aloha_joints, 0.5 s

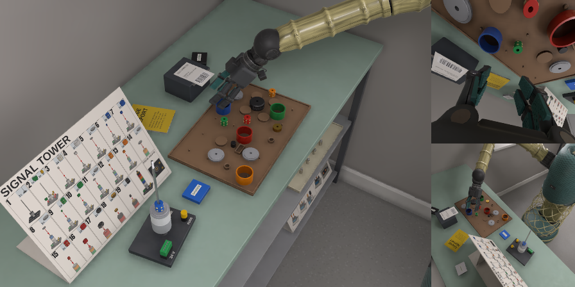R joints 128 38 42 95 -67 -32 11, 913 -188 121, 51 33 -80, -53 85 1, 59. Torso joints 518. Base. Camera 307 757 1122, 37 -57 -74, -84 -54 0
[2.235, 0.659, 0.737, 1.654, -1.169, -0.552, 0.192, 0.53, 0.518, 0.000, 0.000, 0.000]

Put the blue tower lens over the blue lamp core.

[2.141, 0.730, 0.792, 1.584, -1.122, -0.569, -0.012, 0.55, 0.517, 0.000, 0.000, 0.000]
